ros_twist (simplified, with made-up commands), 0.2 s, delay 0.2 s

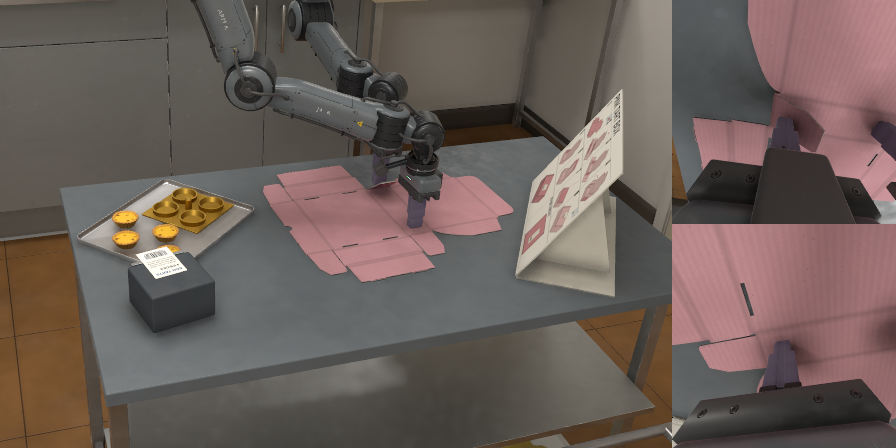R 448 -28 15, 1 0 -100, -79 62 0, 0. L 317 62 38, 0 0 -100, 79 -62 0, 0. Base. Camera 1051 -1632 1006, -38 77 -51, 88 47 6

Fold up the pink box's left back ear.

right_twist: {linear: {x: 0.000, y: 0.000, z: 0.000}, angular: {x: 0.00, y: 0.00, z: 0.00}}
right_gripper: {position: 0.000}
left_twist: {linear: {x: -0.023, y: -0.039, z: -0.017}, angular: {x: 0.00, y: 0.00, z: 0.00}}
left_gripper: {position: 0.000}
cmd_vel: {linear: {x: 0.000, y: 0.000}, angular: {z: 0.00}}
